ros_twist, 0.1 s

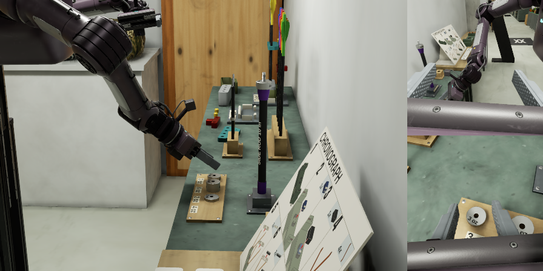R 498 -86 61, 73 23 -64, 30 -95 0, 47. L 296 156 382, 9 -99 -7, -99 -8 -14, 110. Base. Camera 478 -1564 583, 0 96 -29, 100 0 -1

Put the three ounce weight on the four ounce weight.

right_twist: {linear: {x: 0.016, y: 0.005, z: -0.091}, angular: {x: 0.00, y: 0.00, z: 0.00}}
right_gripper: {position: 0.047}
left_twist: {linear: {x: 0.000, y: 0.000, z: 0.000}, angular: {x: 0.00, y: 0.00, z: 0.00}}
left_gripper: {position: 0.110}
cmd_vel: {linear: {x: 0.000, y: 0.000}, angular: {z: 0.00}}
